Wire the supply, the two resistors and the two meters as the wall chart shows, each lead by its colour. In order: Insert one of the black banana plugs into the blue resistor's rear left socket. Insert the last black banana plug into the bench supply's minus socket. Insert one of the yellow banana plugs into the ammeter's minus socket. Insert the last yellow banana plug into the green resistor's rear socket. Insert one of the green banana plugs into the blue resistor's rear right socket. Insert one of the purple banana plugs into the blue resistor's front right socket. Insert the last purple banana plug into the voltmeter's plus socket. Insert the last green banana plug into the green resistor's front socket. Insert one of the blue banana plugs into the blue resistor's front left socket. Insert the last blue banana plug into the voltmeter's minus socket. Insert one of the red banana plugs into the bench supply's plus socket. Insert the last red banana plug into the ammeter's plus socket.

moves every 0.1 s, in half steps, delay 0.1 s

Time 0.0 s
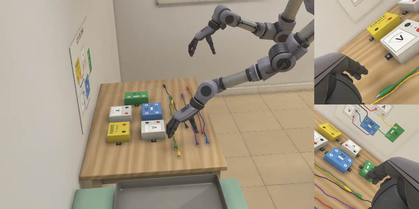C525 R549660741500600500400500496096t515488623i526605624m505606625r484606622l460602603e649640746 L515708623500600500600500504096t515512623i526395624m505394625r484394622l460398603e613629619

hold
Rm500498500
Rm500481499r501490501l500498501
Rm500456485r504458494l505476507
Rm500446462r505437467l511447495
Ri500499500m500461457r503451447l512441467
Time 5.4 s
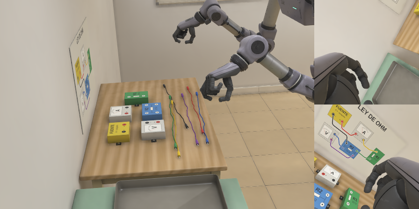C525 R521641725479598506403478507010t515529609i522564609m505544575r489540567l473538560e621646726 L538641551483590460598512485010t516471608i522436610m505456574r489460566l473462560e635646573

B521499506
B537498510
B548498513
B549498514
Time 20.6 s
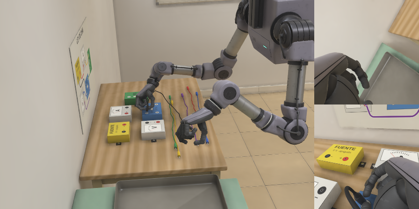C525 R474716696518578440402515490002t515534609i522556609m505545563r488543556l472540551e571677726 L517678544485590459599512490010t516471608i522436610m505456574r489460566l473462560e612683571

R501458494498502497500t501504500i500499501m500499512r500497510l501497508
R502466496t501507500i500496501m500499511
R502486499
Rt500505500i500495500r500500502l500500502
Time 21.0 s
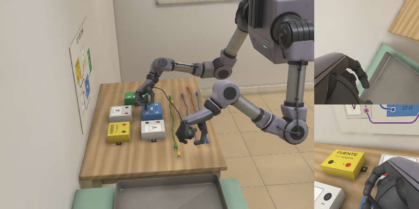C525 R474709695518577439402516491000t516535609i522557610m505543573r489540564l473537558e571677727 L517678544485590459599512490010t516471608i522436610m505456574r489460566l473462560e612683571

R500502500i500495500
R498504501t500503500i500495500
R500504500t500499500i500494499
R502506499500502500500t500499499
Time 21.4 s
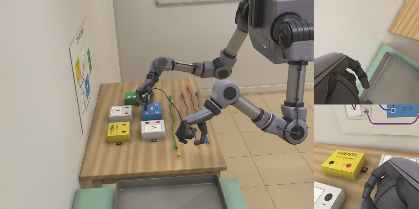C525 R474709695518577439402516491000t515538609i521552610m505543574r489540566l473537560e571677727 L517678544485590459599512490010t516471608i522436610m505456574r489460566l473462560e612683571

R502508499t501504497i500496497
R502512499t501507497i500496497m500500498r500500499l500500499
R502518499m500500497r500500498l500500498
R504524499t501508498i500496498r500500497
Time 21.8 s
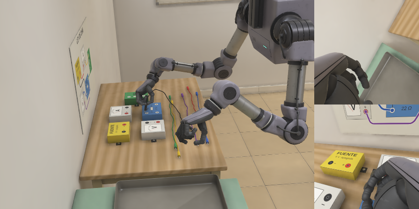C525 R474709695517577439402515492000t515536608i521549609m505543574r489540566l473537559e571677727 L517678544485590459599512490010t516471608i522436610m505456574r489460566l473462560e612683571

R506528498t501509497m500500498l500500498
R508526494t501508497i500497498m500500498r500501498l500501498
R506516498t501508497i499495497m500500499r500501498
R507518500t502509496i500494496m500500499l500501499
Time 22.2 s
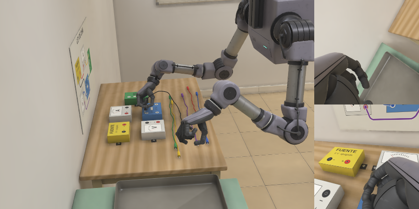C525 R474713694517577439402515492000t515539608i521548608m505544569r489540563l473538557e572677726 L517678543485590459599512490010t516471608i522436610m505456574r489460566l473462560e612683571

R507520500l500500499
Rt502510495i500493495r500500499
Rt502510495i499492495m500500499l500500499
Rt502510495i499491494r500500499l500501499
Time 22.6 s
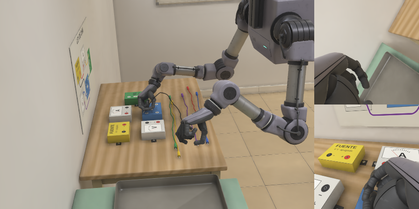C525 R476716694517577439402516492000t515540608i521549609m505544568r489541561l473538555e573678725 L517678543485590459599512490010t516471608i522436610m505456574r489460566l473462560e612683571

Rt502511495m500501498r500501498l500501498
Rt502508496i499492495m500501498r500501497
R500500500t503508496m500500497l500501498
Rt503505497i500495496m500499500r500499500l500500499
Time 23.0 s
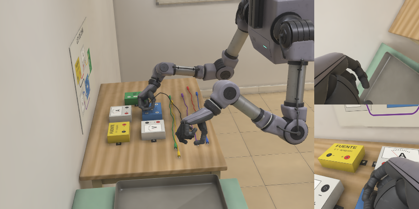C525 R476716695517577439402516492000t514542608i521549609m505544566r488542559l472539553e573678725 L517678544485590459599512490010t516471608i522436610m505456574r489460566l473462560e612683571

R500498500t502498499i500504499m500499504r500499504l500499503
Rt501491501i501512500m500499508r500498507l500499505
R498502501t501490501i501513501m500500507r500499506l500499505
R498500501m500501505r500500504l500499504
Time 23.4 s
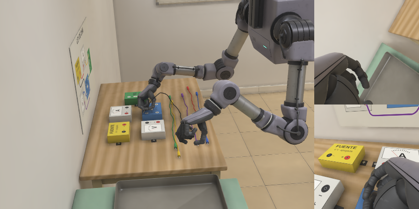C525 R476716694517577439402516492000t515538607i521553608m505543569r489540562l473539556e573678725 L517678543485590459599512490010t516471608i522436610m505456574r489460566l473462560e612683571

R500494500t500499500i500502501m500501503
R496486501498498501500t500499500i500501500m500500501
R488482504500498503500t500497500i500503500
R488484504500498503500
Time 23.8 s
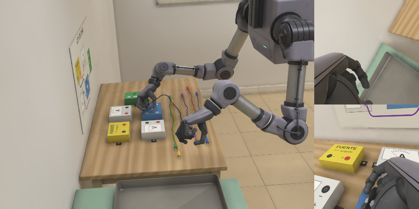C525 R475715695518577438402515491006t515532608i522562610m505544574r489540566l473538559e573678726 L517678543485590459599512490010t516471608i522436610m505456574r489460566l473462560e612683571

R494492502
hold
Ri500499500
hold
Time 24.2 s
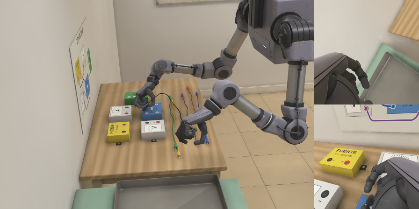C525 R474713695517577438401514490010t515529608i523565610m505543574r489540566l473538559e571677727 L517678543485590459599512490010t516471608i522436610m505456574r489460566l473462560e612683571

Rt500502500
R501490502
R501476502500502497500t501506498i500495498m500500498r500500499l500500499
R500474500t500501500i500498500m500501500r500500501l500499500
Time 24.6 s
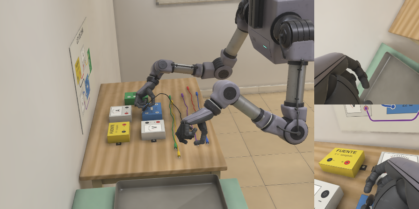C525 R474712695517577438401514490009t515530608i522564609m505543574r489540566l473538559e571677727 L517678543485590459599512490010t516471608i522436610m505456574r489460566l473462560e612683571

Rt500503500i500496500m500500501l500500501
Ri500496501m500500501r500500501l500500501
Rt500503500
R500502500t500503500i500495500
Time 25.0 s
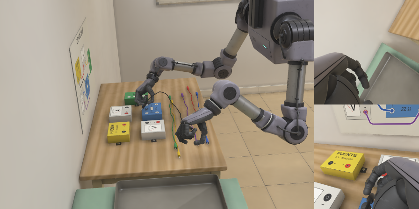C525 R474709695517577438402515491003t516533608i522559609m505544574r489540567l473537560e571677727 L517678543485590459599512490010t516471608i522436610m505456574r489460566l473462560e612683571

Rt500503500i500495500
R500504500t500503500i500495500
Rt500504500i500495500
R502508499t500504500i500495499
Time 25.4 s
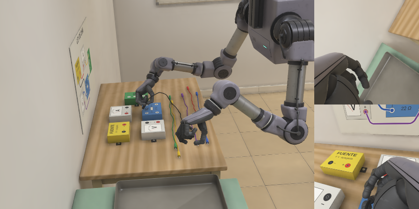C525 R474709695518577438402515491000t515536608i521553610m505544574r489540567l473537560e571677727 L517678544485590459599512490010t516471608i522436610m505456574r489460566l473462560e612683571

R502512499t500504500i500495499
R503516498t500504500i500496499
R503516498t500505500
R505516496t501506499
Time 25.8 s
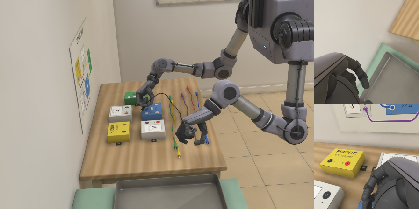C525 R474712695518577438402515491000t515539609i521549610m505544574r489540567l473537560e571677727 L517678544485590459599512490010t516471608i522436610m505456574r489460566l473462560e612683571

R506518498t501506499
R507520500t501504497i500496497r500500499l500500499
R507520502t502511493i499489492m500500498r500500497l500500498
R504512502t504518488i499483487m500500497l500500497
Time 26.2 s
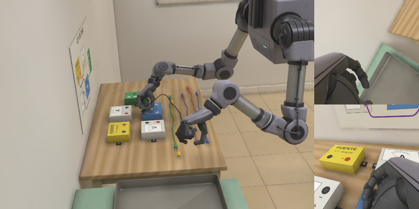C525 R475715695518577438402515491000t515541610i521550611m505544574r489540566l473537560e573678726 L517678543485590459599512490010t516471608i522436610m505456574r489460566l473462560e612683571

R500506497t505520487i499482485m500500497r500500497
R499502496t505516490i499485488m500500497r500500497l500500498
R501500494t505513493i499488491m500500497r500500497l500500498
R504500499m500500497r500500497l500500498
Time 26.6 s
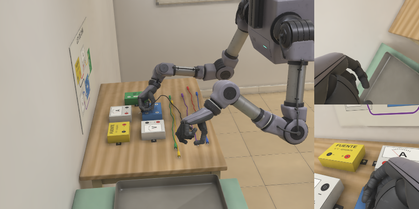C525 R476717694518577438402515491000t512545607i521546608m505544570r489540562l473537557e573678725 L517678543485590459599512490010t516471608i522436610m505456574r489460566l473462560e612683571

R504500502t506512494m500500497r500500497l500500498
R502500503m500500497l500501498
R498500504m500500497r500501497l500501498
Rt506511494m500500497l500501498
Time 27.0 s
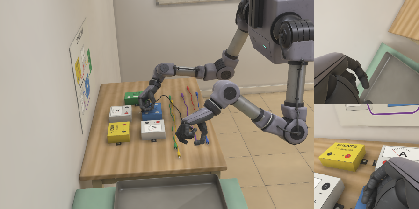C525 R476717694518577438402515491000t511547606i521544607m505544566r489540559l473538554e574678726 L517678544485590459599512490010t516471608i522436610m505456574r489460566l473462560e612683571

R499500498i499490492l500501498
Rt506511493m500501498r500501499
Rt506512493i499490491r500502499l500501499
Rl500501499
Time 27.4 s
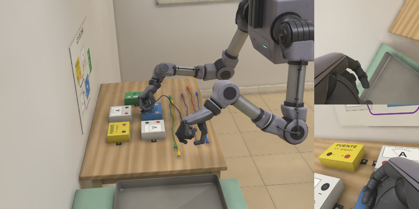C525 R476717694518577438402515491000t511548606i521543607m505545563r488542556l472539552e573678726 L517678543485590459599512490010t516471608i522436610m505456574r489460566l473462560e612683571

Rt506510495i499492494
hold
hold
Rt506506496i500496496m500499501r500499501l500500501
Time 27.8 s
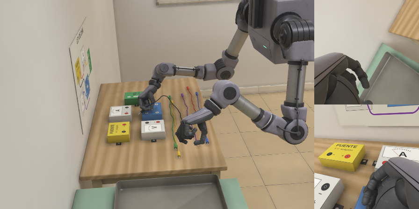C525 R476717694518577438402515491000t511550606i520541605m505545563r488543556l472540551e573678725 L517678543485590459599512490010t516471608i522436610m505456574r489460566l473462560e612683571

R500498500t505496500i501507501m500500502r500498505l500499504
Rt502485502i501518504m500497507r500498506l500500506
Rt502482503i502519504m500499506r500497507l501498507
Rt503479504i502519504m500500505r500499506
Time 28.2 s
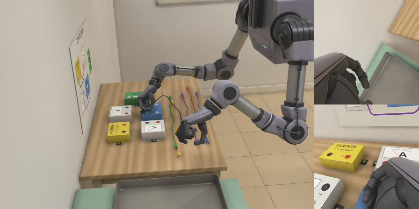C525 R476717694518577438402515491000t512547605i521546605m505544566r488541560l472539555e573678726 L517678543485590459599512490010t516471608i522436610m505456574r489460566l473462560e612683571

R500496500t504490502i501506502m500501506
R494486502t502500500i500499501m500500505
R486476505500498503500t501500499i500500501m500500503
R486476505t500499499i500503499
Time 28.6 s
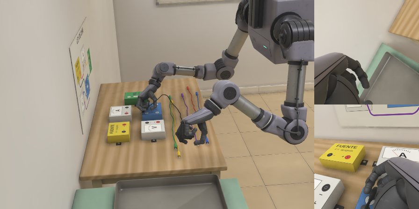C525 R476716695518577438402515491008t516530609i522562610m505544574r489540566l473538559e573678726 L517678543485590459599512490010t516471608i522436610m505456574r489460566l473462560e612683571

R492488503
hold
Rt500499500
Rt500501500
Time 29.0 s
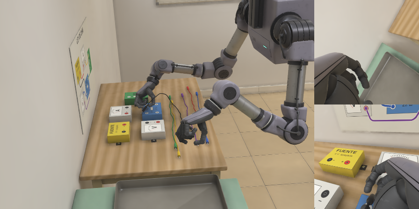C525 R474713695517577438402514490010t516529608i522564609m505544574r489540566l473538559e571677727 L517678543485590459599512490010t516471608i522436610m505456574r489460566l473462560e612683571

R500490500
R500476497502502499500t501506498i500495498m500500498r500500499l500500499
R499476498t500501500i500499500m500499500r500500501l500500501
R500486500t500503501i500497501m500500501l500500501
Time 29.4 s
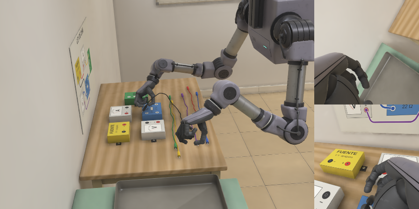C525 R474711695517577439401514491007t516531608i522563609m505544574r489540566l473538559e571677727 L517678544485590459599512490010t516471608i522436610m505456574r489460566l473462560e612683571

R500496500499502498500i500497501m500500501r500500501
Rt500503500i500496500
R502502499500500500500t500503499i500495500
R500504500t500503500i500496501
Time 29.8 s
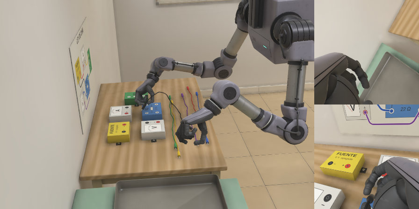C525 R474709695517577438401515492002t516534609i522559609m505543575r489540567l473538560e571677727 L517678544485590459599512490010t516471608i522436610m505456574r489460566l473462560e612683571

R500504500t500503500i500496500
R500504500t500503500i500495500
R500506500t500504500i500495500
R500512500t500504500i500495500
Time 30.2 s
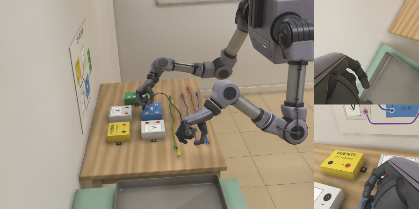C525 R474709695517577439401515492000t516537609i521554610m505543575r489540567l473538560e571677727 L517678543485590459599512490010t516471608i522436610m505456574r489460566l473462560e612683571

R502514499t500504500i500495499
R503514498t500504499i500495498
R506518498t500505499
R509520498
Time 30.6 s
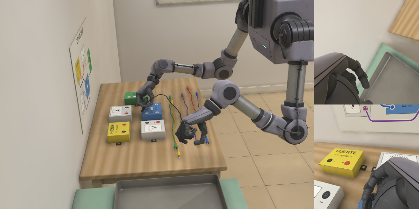C525 R474712695517577439401515492000t515541609i521549610m505543575r489540567l473538560e572677726 L517678544485590459599512490010t516471608i522436610m505456574r489460566l473462560e612683571

R510522500t501506499
R507522502
R504518502t502509495i499492494m500500498r500500498l500500499
R499510498t504516489i499485488m500500497r500500497l500500497
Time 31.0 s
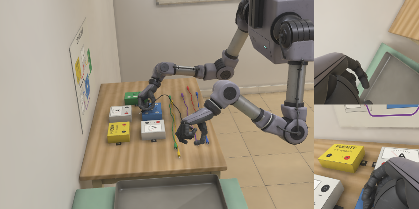C525 R476717695517577439401515492000t514542610i521550610m505543574r489540567l473538560e573678726 L517678544485590459599512490010t516471608i522436610m505456574r489460566l473462560e612683571

R498504494t505520485i498481483m500500497r500500497
R502500493t506519487i499482485m500500497r500500497l500500497
R505500496t507517489i499484487m500500497r500500497l500500498
R507500502t507514492i499489492m500500497r500500497l500500498
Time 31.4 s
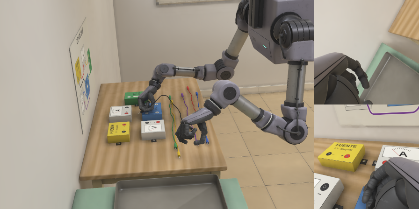C525 R476718694517577439401515492000t512549605i520542604m505544570r489540563l473538557e574678725 L517678543485590459599512490010t516471608i522436610m505456574r489460566l473462560e612683571

R504500505t506511494i499492495m500500497r500500497l500500498
R500500507t506508497i500495497m500500497r500501497l500500498
R497500502t506509495i500494495m500500497r500501497l500501498
Rt506511493i499492493m500500497l500501498
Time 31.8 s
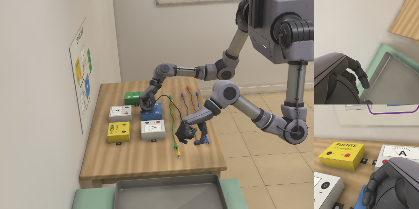C525 R477718695517577439401515492000t512550605i520540605m505544566r488541559l473538554e574678726 L517678543485590459599512490010t516471608i522436610m505456574r489460566l473462560e612683571

R499500496t506510493i499493494r500501498l500501498
Rt506508495i500495496m500501498
Rt506506497i500497498r500501499l500501499
Rt506508496i500495496r500501499
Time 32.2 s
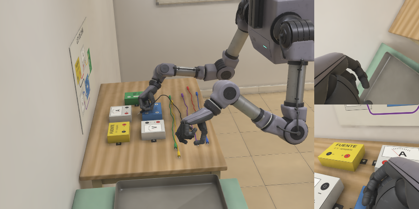C525 R476718694517577439401515492000t512550605i520541604m505544563r488542556l473539552e574678725 L517678544485590459599512490010t516471608i522436610m505456574r489460566l473462560e612683571

Rt505504498i500498498l500501499
hold
Rt505505497i500497498
Rt506506496i500496497
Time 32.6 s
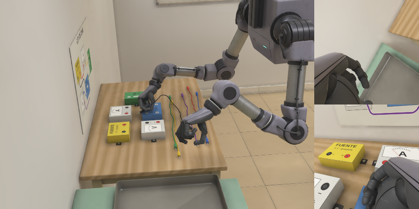C525 R476718694517577439401515492000t512550606i520542605m505545563r488543555l472540551e574678725 L517678544485590459599512490010t516471608i522436610m505456574r489460566l473462560e612683571

R500500500t505501498i500500499m500500502r500499502l500500502
R500498500t503490502i501511503m500498506r500499505l501498505
Rt502482502i502519504m500499507r500498509l500499506
R500500500t502481503i502520505m500499509r500498508l500499505
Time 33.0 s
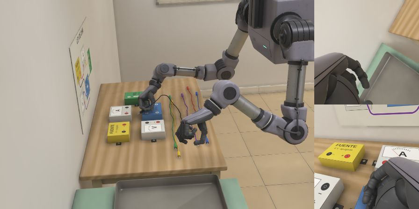C525 R476717694517577439401515492000t512548605i521545605m505544567r488542559l473539554e574678725 L517678544485590459599512490010t516471608i522436610m505456574r489460566l473462560e612683571

R500498500t503479504i502521505m500500507r500499505l500499504
R498494501t503497501i500503501l500499503
R496488501t502501500i500499500m500500501r500500501
R491484502500498503500t501499500i500501500
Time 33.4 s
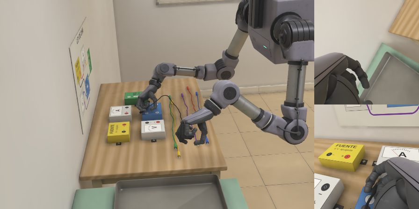C525 R476717694517577439401515492007t515531609i522563610m505543575r489540566l473538559e574678725 L517678543485590459599512490010t516471608i522436610m505456574r489460566l473462560e612683571

R490482503i500502500
R489482506
R492488503
hold
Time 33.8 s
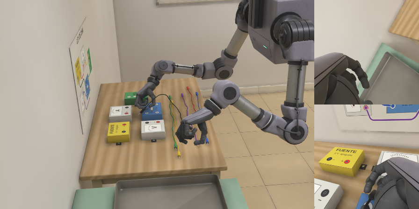C525 R474713695517577439401514491010t515529609i522564610m505543575r489540566l473538560e572677726 L517678544485590459599512490010t516471608i522436610m505456574r489460566l473462560e612683571

R500500500
hold
R500498500
R503484500
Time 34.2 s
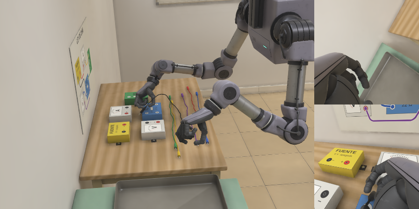C525 R474713695517577439401514491010t515529609i522564610m505543575r489540566l473538560e571677726 L517678544485590459599512490010t516471608i522436610m505456574r489460566l473462560e612683571

R504466502
R507460512500504500500
R510462525500510500500
R517470548500520500500
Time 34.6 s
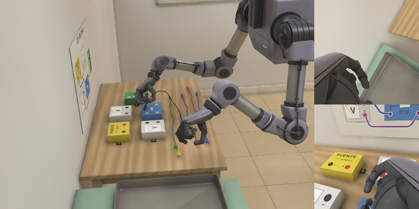C525 R475706697515577438401514493010t515528609i522564610m505543575r489540566l473538560e572677729 L517678543485590459599512490010t516471608i522436610m505456574r489460566l473462560e612683571

R520478568500530500500
R523486586500538500500
R524492593498542501500
R526496596498544501500
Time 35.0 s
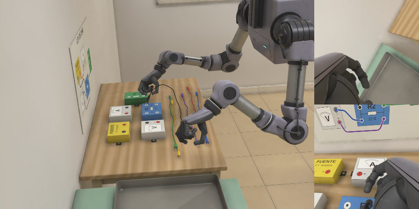C525 R478702712500578437402513516010t515528609i522564610m505543575r489540566l473538560e582674743 L517678543485590459599512490010t516471608i522436610m505456574r489460566l473462560e612683570

R526498596499546498500
R523500596499546498500
R523500596500546500500
R524502597500546500500
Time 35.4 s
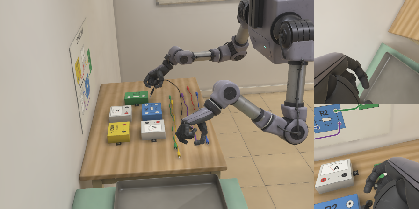C525 R483701733480577440413514547010t515528609i522564610m505543575r489540566l473538560e595664759 L517678543485590459599512490010t516471608i522436610m505456574r489460566l473462560e612683570

R523506596500544500500
R522508594498544501500
R522510591498544501500
R524514590500546500500
